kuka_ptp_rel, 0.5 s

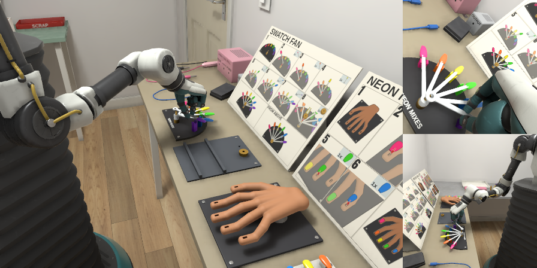R joints -8 16 107 4 -60 18, 420 -325 844, 6 -1 -100, 98 -20 6, 0, tips 14 38 125, 16 56 126, 7 44 65, -10 42 57, -21 41 52. Torso joints 430. Base. Camera -253 -819 1299, 70 47 -54, 56 -83 0

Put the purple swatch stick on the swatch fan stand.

PTP_REL {A1 0.24, A2 -0.79, A3 -0.42, A4 -1.01, A5 0.05, A6 0.41}
